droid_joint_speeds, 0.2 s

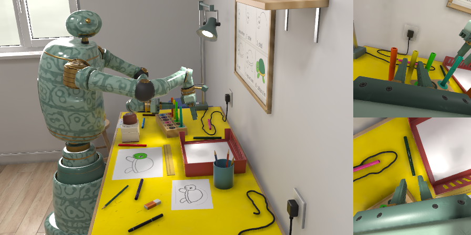R joints 90 23 -82 79 100 -103 97, 615 -122 123, 20 -3 -98, -15 -99 0, 27. L joints 72 25 -112 115 8 -123 150, 517 75 119, 100 -2 -6, -2 -100 0, 23. Torso joints 250. Base. Camera 460 -1881 769, 3 94 -35, 100 -5 -4

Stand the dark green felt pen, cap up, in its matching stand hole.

[-0.02, -0.01, 0.00, -0.02, -0.02, 0.02, -0.02, 0.75, -0.01, 0.01, 0.01, 0.04, 0.00, -0.03, -0.01, 0.79, 0.000, 0.000, 0.000, 0.00]
